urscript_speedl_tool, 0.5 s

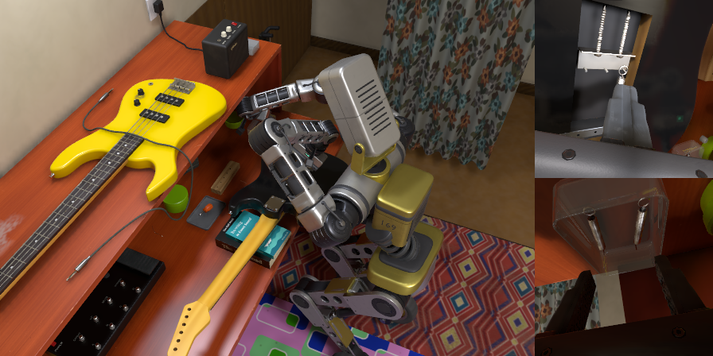R -55 1309 1547, 28 74 61, -91 0 41, 60. L 57 1276 1228, -47 88 7, -75 -45 48, 0. Base. Camera 1368, -2 73 68, 100 3 0

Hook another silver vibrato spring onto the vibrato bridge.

speedl(in_tool([-0.015, 0.013, 0.015, -0.09, 0.01, 0.11]), a=5) # right
rq_move(194) # right
speedl(in_tool([0.000, 0.000, 0.000, 0.00, 0.00, 0.00]), a=5) # left
rq_move(255) # left
set_base([0.000, 0.000, 0.000])
